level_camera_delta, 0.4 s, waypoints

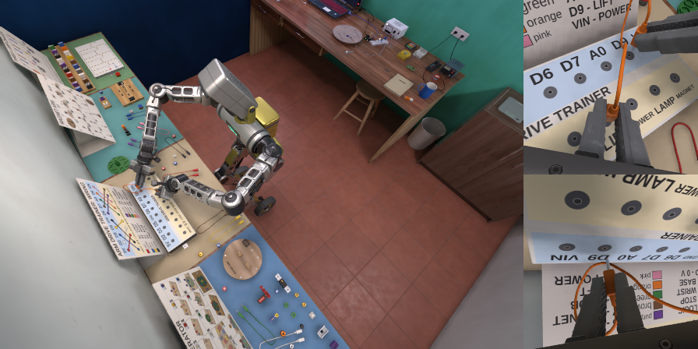R -538 1153 525, -27 67 -69, 93 0 -36, 11. L -437 1157 489, -70 71 4, 5 0 100, 11. Base. Camera 1245, 7 88 47, 100 -8 0

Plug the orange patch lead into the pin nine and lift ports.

R500514499500500499489 L499514500499501500490 B500500500
